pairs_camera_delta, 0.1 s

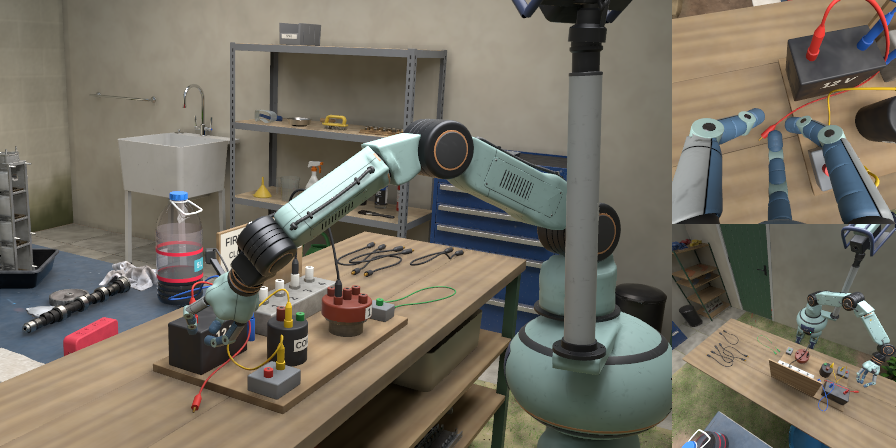R -226 196 1321, -46 64 62, 88 22 42, 24, tips 0 -34 147, 9 5 147, -15 -4 147. Base. Camera 1491, 3 -97 -24

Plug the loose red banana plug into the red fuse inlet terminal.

position x=+0 y=+23 z=-2 rotation rx=-10.5 ry=+5.3 rz=-3.5 grip=-1 thumb thumb_x=+0 thumb_y=+0 thumb_z=-1 index index_x=+0 index_y=+0 index_z=+0 middle middle_x=+0 middle_y=+0 middle_z=+0
